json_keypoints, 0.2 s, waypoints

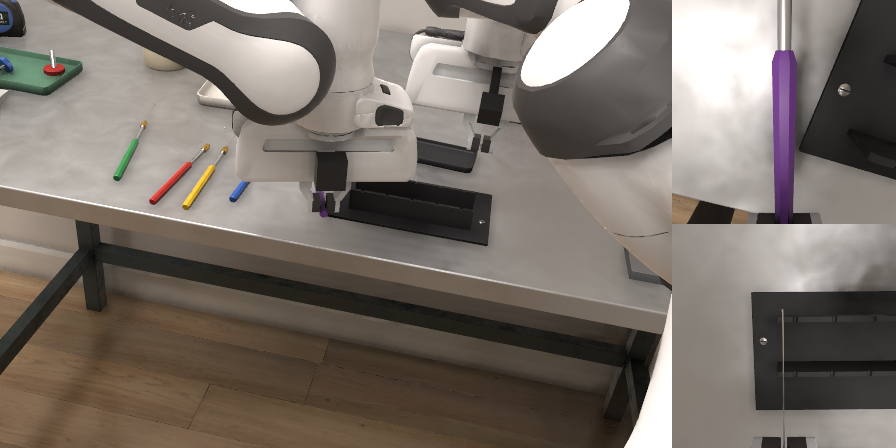R 808 -201 91, -15 -1 -99, -8 100 0, 3. L 675 -44 40, 0 -1 -100, 40 -91 1, 8. Camera -57 -245 516, 81 20 -56, 29 -95 8
{"right": {"points": [826.3, -199.5, 209.5, 808.7, -212.2, 90.9, 806.9, -189.0, 90.9]}, "left": {"points": [674.8, -42.8, 160.4, 680.5, -56.9, 40.6, 669.2, -31.4, 40.3]}}

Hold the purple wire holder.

{"right": {"points": [794.4, -191.9, 223.5, 775.3, -202.8, 104.8, 777.9, -176.7, 104.9]}, "left": {"points": [650.0, -8.4, 219.0, 645.0, -38.4, 102.5, 640.6, -19.2, 99.4]}}
